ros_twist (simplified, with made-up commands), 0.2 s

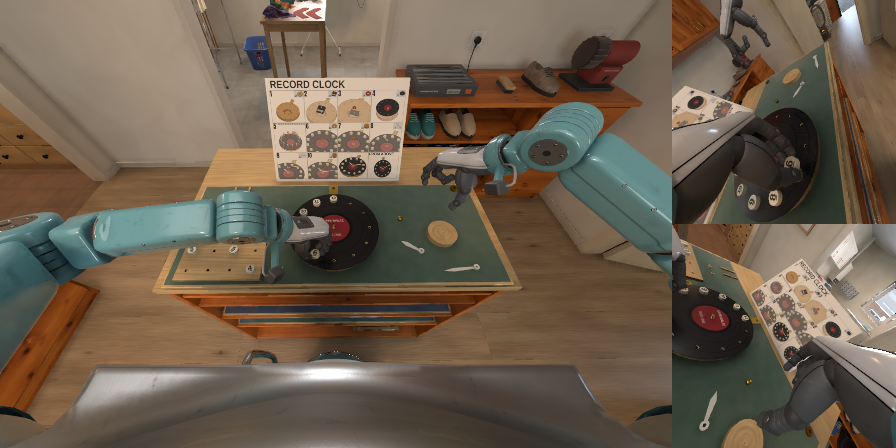R 472 -234 176, 0 0 -100, 86 51 0, 47, tips 15 5 124, 15 89 124, 6 43 74. L 369 48 86, -1 0 -100, -59 80 1, 15, tips 15 -31 125, 24 -60 125, 7 -61 126. Base. Head 0 55. Camera 121 0 551, 57 0 -82, 0 -100 0

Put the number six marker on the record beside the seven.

right_twist: {linear: {x: 0.000, y: 0.000, z: 0.000}, angular: {x: 0.00, y: 0.00, z: 0.00}}
right_gripper: {position: 0.047}
right_thumb: {thumb_x: 0.000, thumb_y: 0.000, thumb_z: 0.000}
right_index: {index_x: 0.000, index_y: 0.000, index_z: 0.000}
right_middle: {middle_x: 0.000, middle_y: 0.000, middle_z: 0.000}
left_twist: {linear: {x: 0.007, y: -0.140, z: -0.039}, angular: {x: -0.01, y: -0.03, z: 0.24}}
left_gripper: {position: 0.001}
left_thumb: {thumb_x: 0.000, thumb_y: 0.000, thumb_z: 0.000}
left_index: {index_x: 0.000, index_y: 0.000, index_z: 0.000}
left_middle: {middle_x: 0.000, middle_y: 0.000, middle_z: 0.000}
cmd_vel: {linear: {x: 0.000, y: 0.000}, angular: {z: 0.00}}
head: {pan: 0.00, tilt: 0.00}
